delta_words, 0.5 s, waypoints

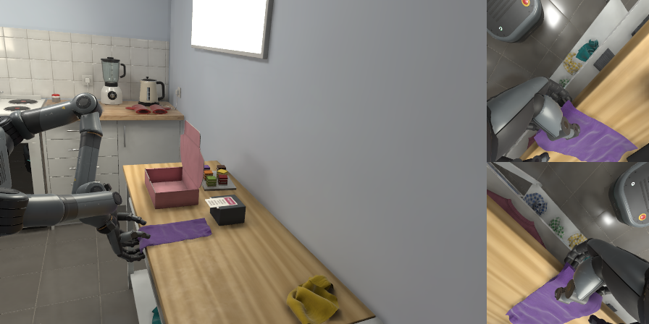R -285 681 1035, 82 29 50, -25 96 -15, 55, tips 17 12 123, 27 83 124, 6 84 124, -16 81 121. L -325 677 1130, 94 30 19, 29 -95 5, 49, tips 17 -16 124, 27 -80 125, 6 -81 124, -16 -82 121. Base. Camera 1478, 3 32 95, 100 -9 0

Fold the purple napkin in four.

R left 3 up 9 near 2 close 28t500514500i499487500m500485500r501488500 L left 3 up 8 tipaway 0 close 17t500492500i500504500m500510500r501511500 B500500500
